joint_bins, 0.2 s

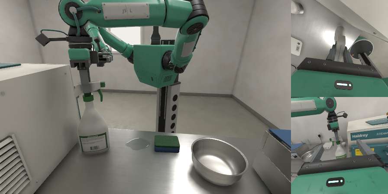R joints 127 13 -122 114 -17 -41 -37, 577 162 315, 58 82 0, 82 -58 -1, 110. L joints -49 142 46 73 124 -86 -3, 684 366 252, 0 0 -100, -42 -91 -1, 24. Torso joints 626. Camera 806 821 388, -58 -73 -36, -78 62 1

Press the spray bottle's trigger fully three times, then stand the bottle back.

128 128 128 128 128 128 128 254 128 128 128 128 128 128 128 1 128
